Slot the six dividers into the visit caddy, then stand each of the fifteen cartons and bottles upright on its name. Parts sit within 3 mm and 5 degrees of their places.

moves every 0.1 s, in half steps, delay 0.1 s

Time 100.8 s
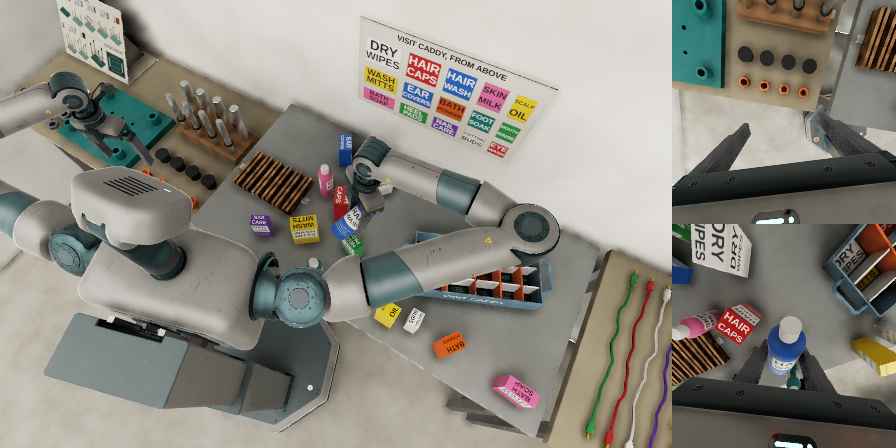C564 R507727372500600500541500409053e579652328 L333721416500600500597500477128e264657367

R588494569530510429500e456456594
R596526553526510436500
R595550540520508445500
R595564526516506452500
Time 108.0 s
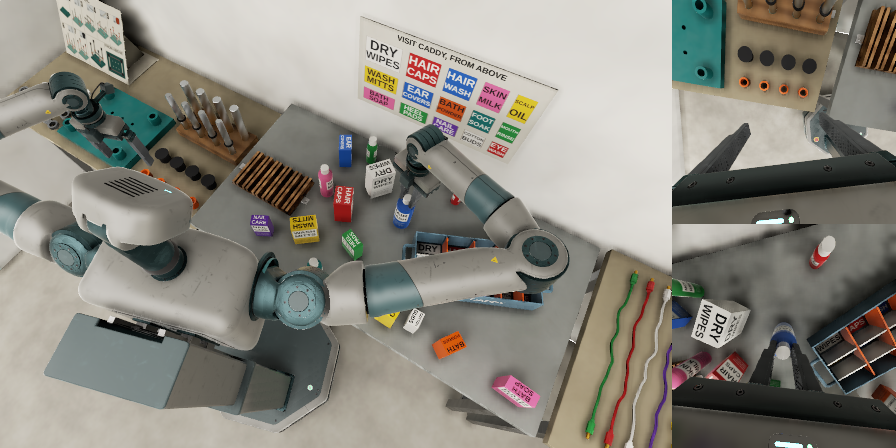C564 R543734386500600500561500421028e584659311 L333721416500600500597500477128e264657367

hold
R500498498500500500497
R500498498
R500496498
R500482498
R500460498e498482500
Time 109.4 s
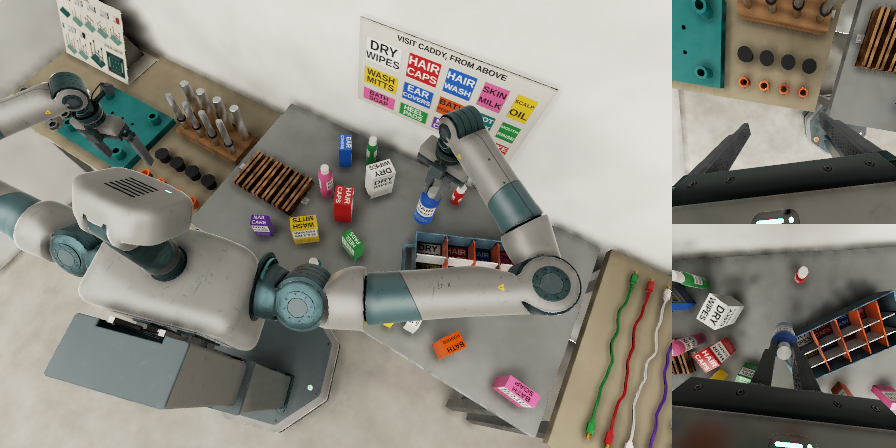C564 R561710376500600500577500437025e584660294 L334721416500600500597500477128e264657367

R611492435500456498500
R613498436500456498500
R613498436500456498500
R611500435500458500500
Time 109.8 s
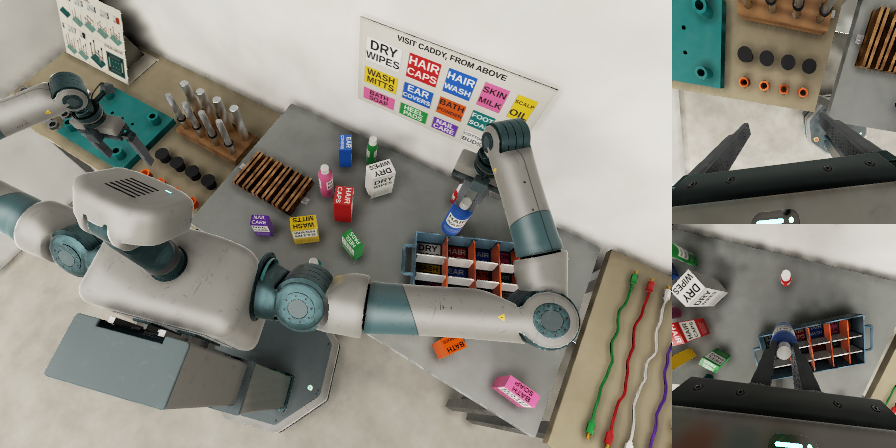C564 R580708365500600500591501459025e584668283 L334721416500600500597500477128e264657367

R604504439498460500500
R592512445499464498500
R568518459499474498500
R542522473500484498500
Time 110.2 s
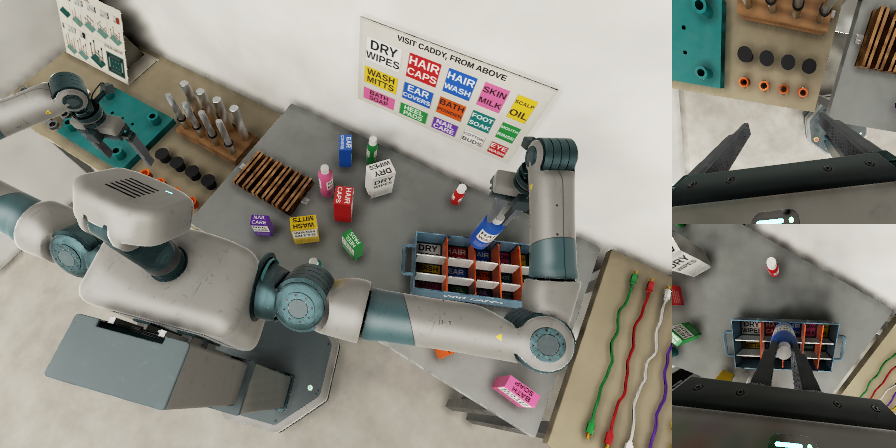C564 R598710355499600500598501481025e583673276 L334721416500600500597500477128e264657367

R522520487500492498500
R510514492500494498500
hold
R501500496
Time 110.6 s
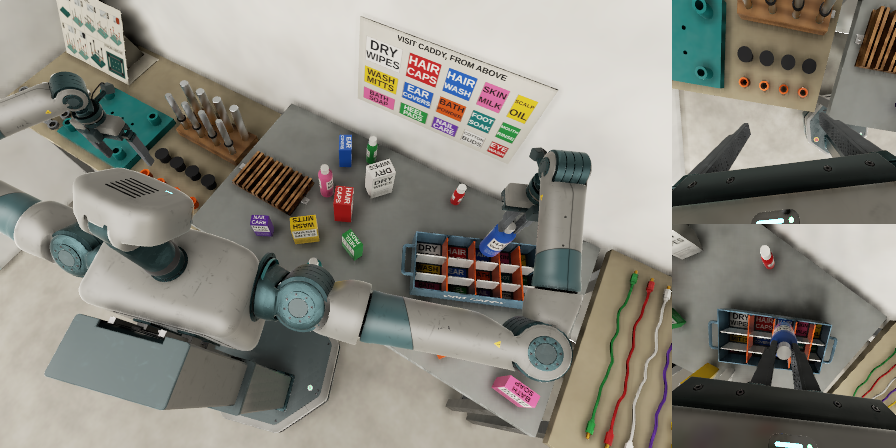C564 R602714353500600500599500487025e583674275 L334721416500600500597500477128e264657367

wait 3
R498496500
hold
R496494501
hold
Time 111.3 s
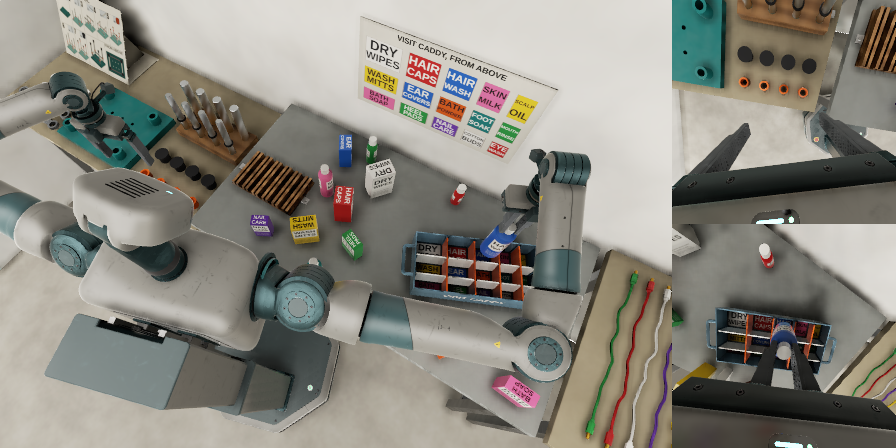C564 R602714353500600500599500487025e583674275 L334721416500600500597500477128e264657367

hold
hold
R498512500
R498530500
R498558500
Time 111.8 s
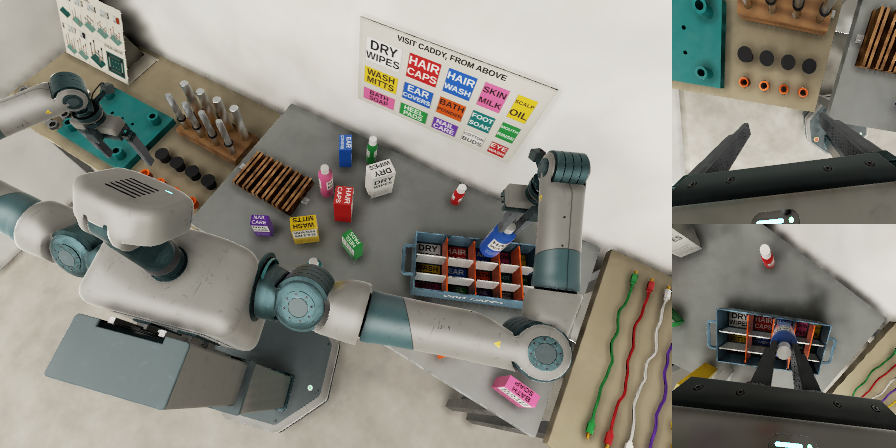C564 R602715353500600500599500487025e583674274 L334721416500600500597500477128e264657367

R498574500
R499576498
R499564498e497512495
R499544498e497512495
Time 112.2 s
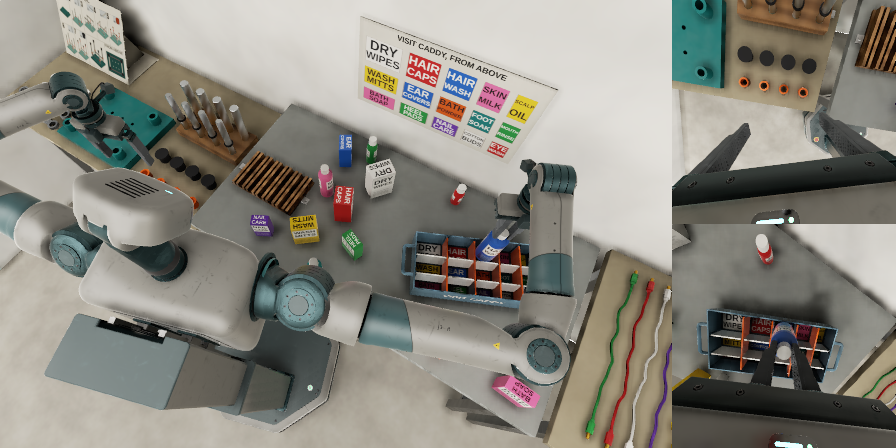C564 R602728353500600500599500487025e582676272 L334721416500600500597500477128e264657367

R498526500500500500500
R496510499
R497504497500500500512
hold
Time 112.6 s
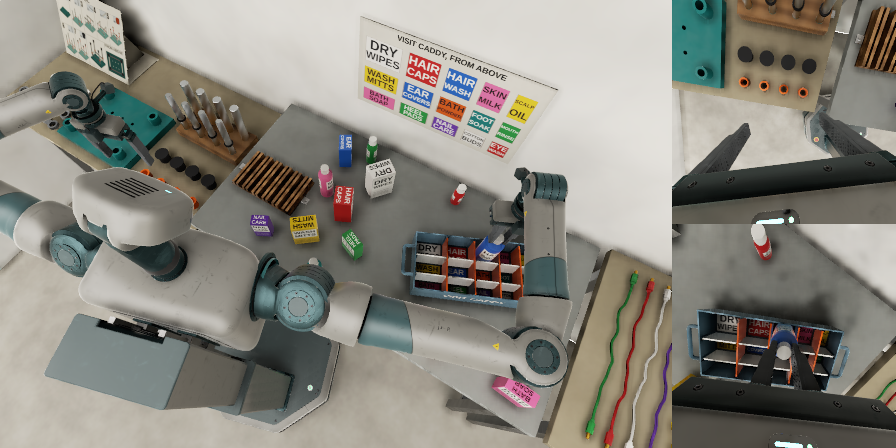C564 R602733353500600500599500487026e582678272 L334721416500600500597500477128e264657367

R499498498
hold
R498494500
R499476498
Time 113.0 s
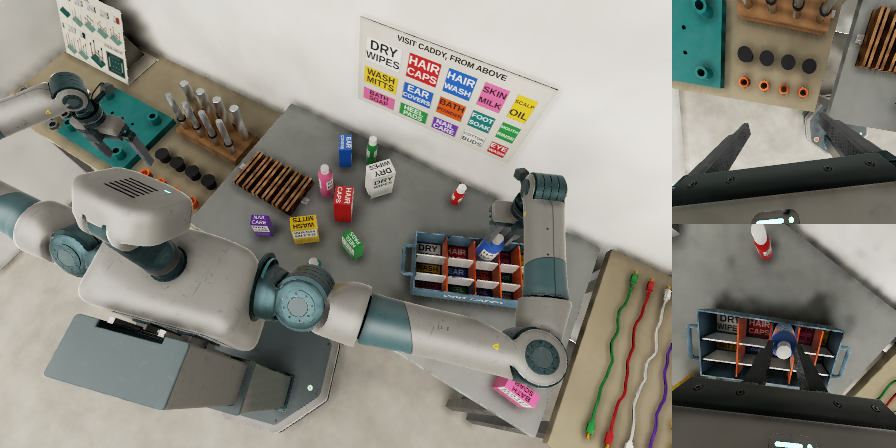C564 R602733353500600500599500487037e582678272 L334721416500600500597500477128e264657367

R499452498
R498420500
R491400502
R471406509
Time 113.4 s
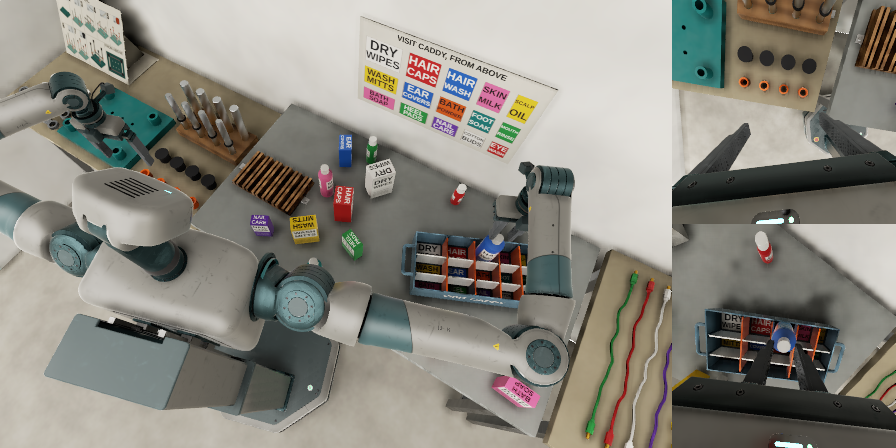C564 R602722353500600500599500487037e582676273 L334721416500600500597500477128e264657367

R444430519498500500540
R414464530498498500540
R393490539500498500540
R382506545500498500521
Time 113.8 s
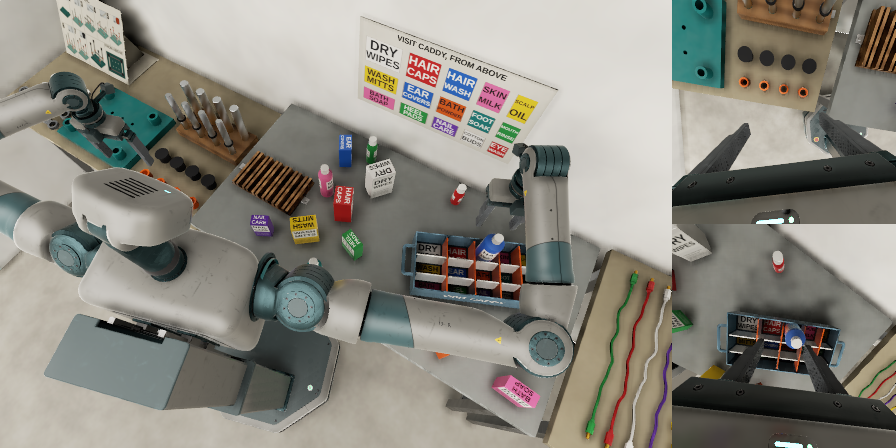C564 R589713358501600500599499488082e583672278 L334721416500600500597500477128e264657367

R377510546500498502500
R375512545500496502500
R375512545e505464555
R375514545501496502500e503458561
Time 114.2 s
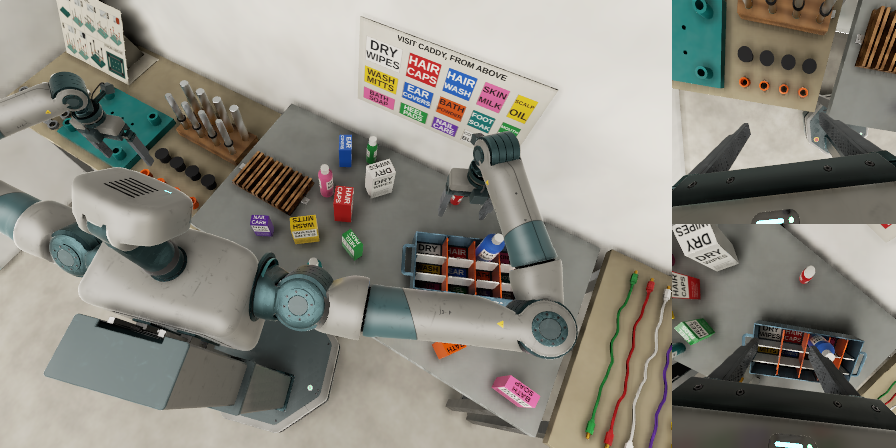C564 R568716366501600499599499490094e585667286 L334721416500600500597500477128e264657367

R375512545e501450570
R375512545501498502500
R377512546501498502500
R385516541
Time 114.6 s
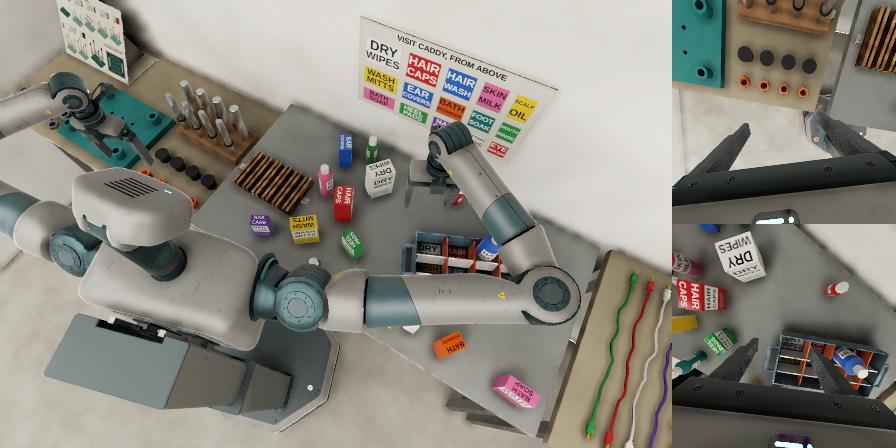C564 R547718374501600499600499491094e584658299 L333721416500600500597500477128e264657367

R398518536501498502500
R423520526501498502500
R448518518
R471514509
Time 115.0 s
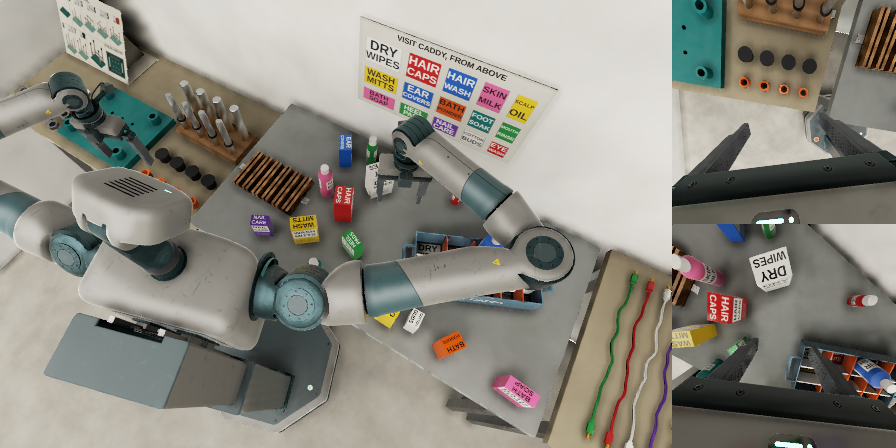C564 R532721380501600500600499492094e583653312 L333721416500600500597500477128e264657367

R484510504
hold
R496502499
hold
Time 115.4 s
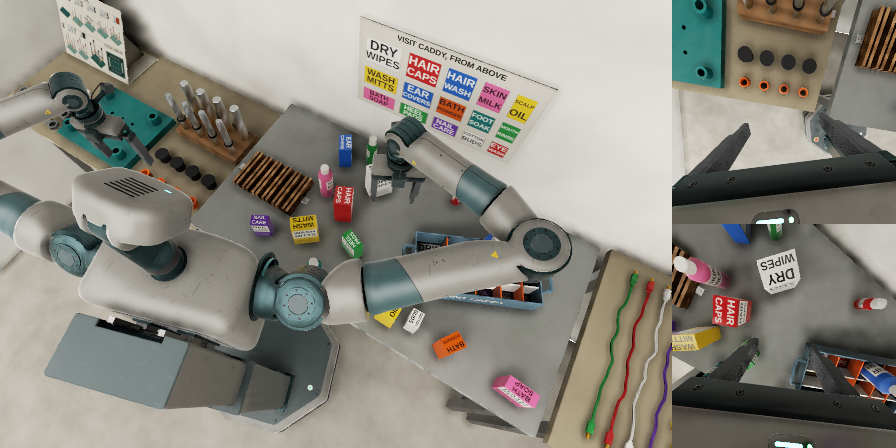C564 R530723381500600500600500492094e582653313 L333721416500600500597500477128e264657367

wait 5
R503498497
hold
hold
hold
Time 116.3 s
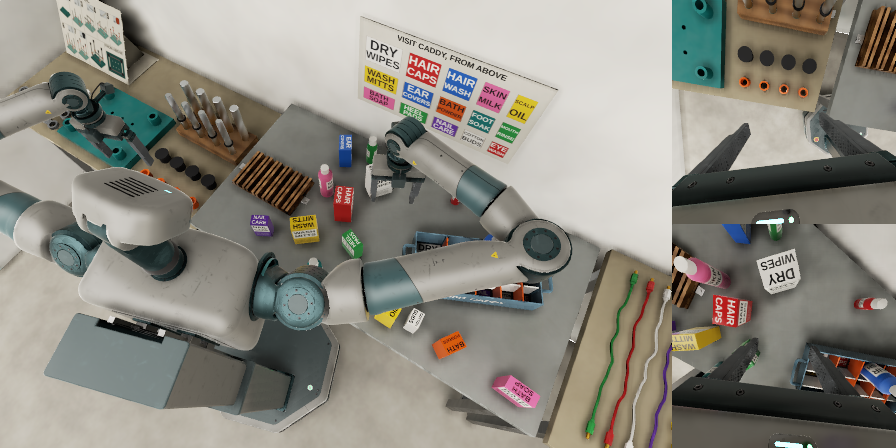C564 R530723381500600500600500492094e582653313 L333721416500600500597500477128e264657367

hold
B499497497
B497490487
R501500496 B494479474
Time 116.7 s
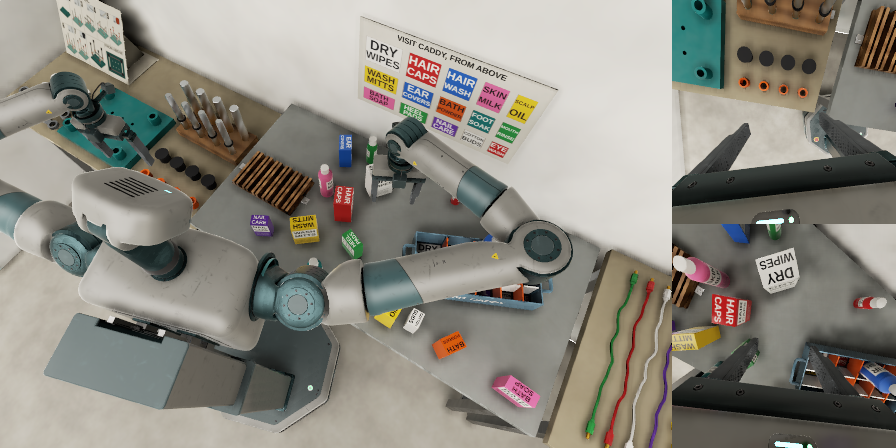C564 R532722378500600500600500491094e584653310 L336722417500600500597500476128e266657369

B491468459
B488458447
B485451437
B483445430
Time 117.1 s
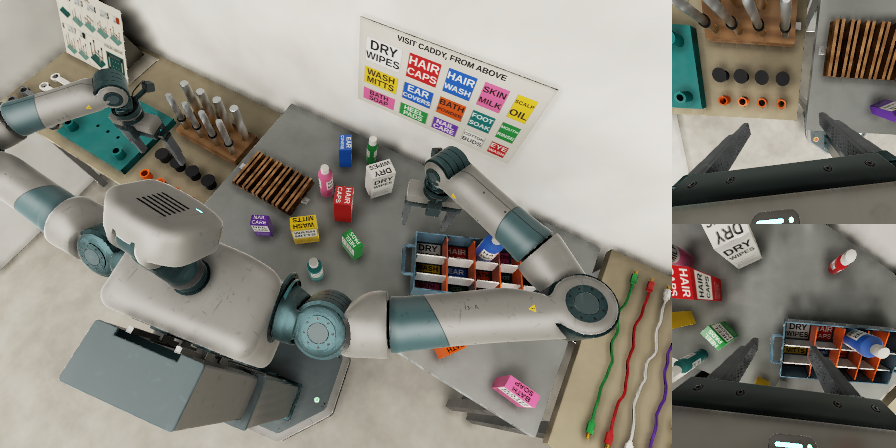C564 R559723351500600500597500476094e599654276 L370721418500600500593500462128e294657381

B482442425
B481441424
B481443425
B482446428
